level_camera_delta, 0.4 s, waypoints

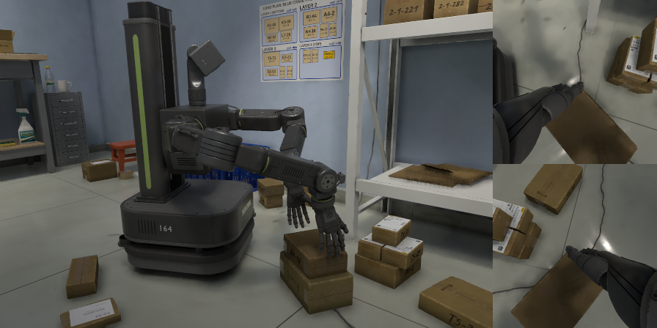R 223 445 1024, -10 68 73, 37 70 -61, 31, tips 58 73 73, 28 113 89, 5 121 93, -18 114 89, -40 96 77. L 194 445 1124, 33 68 -65, 4 -70 -71, 31, tips 58 -74 73, 28 -113 88, 5 -122 93, -18 -115 89, -39 -96 78. Base. Camera 673, -1 22 97, 100 3 0

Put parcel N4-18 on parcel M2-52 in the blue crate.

R499540501500500500498t500500500i499498502m500496504r500496503l501497503 L501539499500500500499t500500500i499503503m500502501r500501501l500501501 B500500500
